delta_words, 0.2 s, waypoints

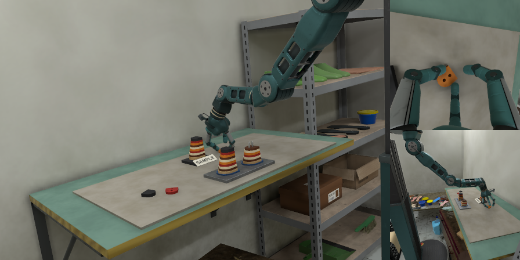R 78 375 1502, 17 87 47, 96 -25 12, 41, tips 0 -29 152, 24 14 152, -25 14 151. Base. Camera 409, -2 20 98, 99 11 0

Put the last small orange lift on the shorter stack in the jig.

R right 0 tipaway 0 open 3t500500500i502502500m498501501 B500500500
